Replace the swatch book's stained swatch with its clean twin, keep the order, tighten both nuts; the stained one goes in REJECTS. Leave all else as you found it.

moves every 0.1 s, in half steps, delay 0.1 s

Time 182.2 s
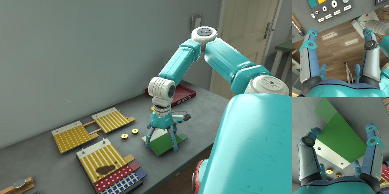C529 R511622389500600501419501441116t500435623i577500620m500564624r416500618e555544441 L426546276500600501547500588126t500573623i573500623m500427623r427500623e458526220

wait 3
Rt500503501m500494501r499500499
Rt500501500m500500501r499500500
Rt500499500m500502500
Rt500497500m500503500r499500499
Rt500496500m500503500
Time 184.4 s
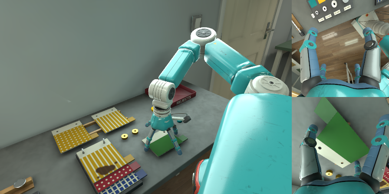C529 R512622389500600501419501441126t500427623i596500608m500573623r404500609e555544441 L426546276500600501547500588126t500573623i573500623m500427623r427500623e458526220

R494432494
R484422490
R454438481
R427464468e437484465
R413484462e423494458
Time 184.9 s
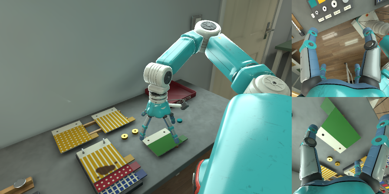C529 R506606387500600501419500441126t500427623i596500608m500573623r404500609e554537438 L427545276499600501547500588126t500573623i573500623m500427623r427500623e458526220

R409492460e423502454
R411496460500498502500e427510452
R411498462e431510448
R411498462
R413498462
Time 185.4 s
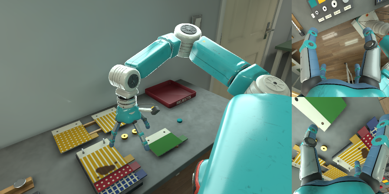C529 R481605377500600500420501440126t500427623i596500608m500573623r404500609e533538425 L426546276499600501547500588126t500573623i573500623m500427623r427500623e458526220

R413500462
R419502464
R443512475
R472520487
R490516496
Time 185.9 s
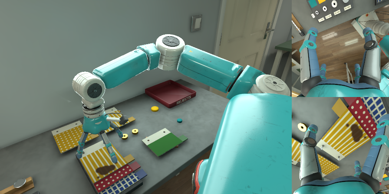C529 R459607367501600500420501440126t500427623i596500608m500573623r404500609e517545408 L426546276500600501547500588126t500573623i573500623m500427623r427500623e458526220

hold
hold
hold
R502510498498498500500
R504524498
